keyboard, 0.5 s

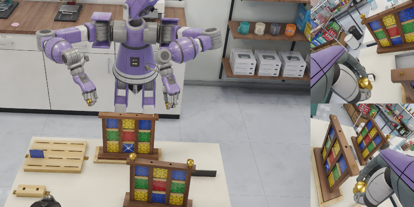R -260 1055 1481, 0 100 0, 69 0 -73, 20, tips 15 30 124, 24 65 125, 6 65 125, -10 43 56. L 110 1054 1478, 0 100 0, -48 0 87, 20, tips 15 -29 124, 24 -65 125, 6 -64 125, -10 -43 56. Base. Camera 1367, 3 58 81, 100 -5 0

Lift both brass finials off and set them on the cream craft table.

R> a12 f89 w8 e18 x15 L> d12 f87 w7 e19 x15
